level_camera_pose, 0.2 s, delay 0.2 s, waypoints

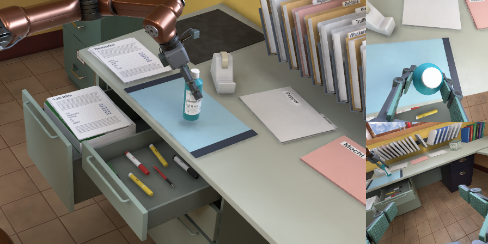R -427 918 933, 87 35 35, 38 -1 -93, 138. L 112 1040 1651, 47 88 9, 20 0 -98, 55. Camera 1942, 4 58 81, 100 -7 0
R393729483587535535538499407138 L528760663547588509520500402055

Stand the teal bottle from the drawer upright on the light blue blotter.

R393730483 L529762666547588510522500402051
